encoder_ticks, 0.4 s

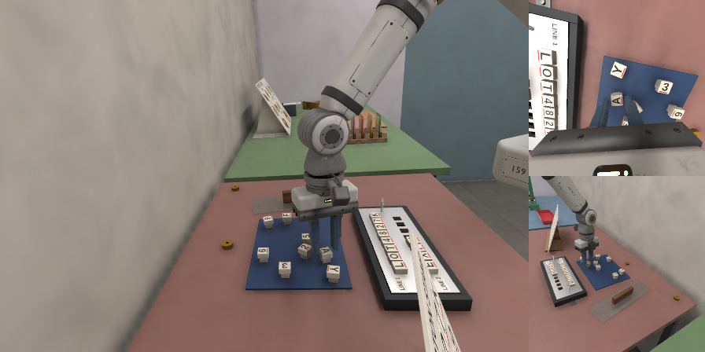R joints 6 51 91 0 38 92, 650 -57 45, 0 0 -100, 99 -13 0, 28. Torso joints 540. Base. Camera 894 394 397, -27 -89 -37, -94 32 -9
2111,2624,3083,2050,2485,3093,28,540,0,0,2048

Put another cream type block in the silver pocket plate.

2111,2635,3081,2050,2475,3093,28,540,0,0,2048
